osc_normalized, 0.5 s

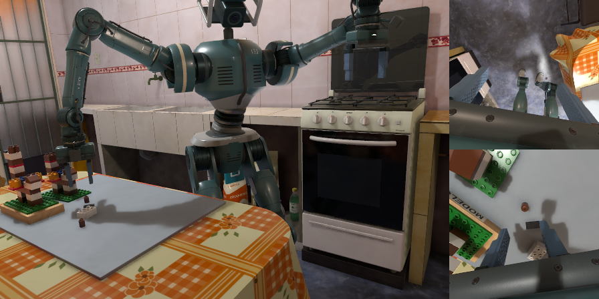R 136 -592 91, 0 0 -100, 2 100 0, 49. L 515 213 374, 0 0 -100, 0 -100 0, 110. Base. Camera 1267 -522 411, -91 35 -23, 37 93 -6

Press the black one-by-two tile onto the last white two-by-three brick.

[0.149, 0.084, -0.199, 0.001, 0.009, -0.153, 0.11, 0.000, 0.000, 0.000, 0.000, 0.000, 0.000, -1.00, 0.000, 0.000, 0.000]
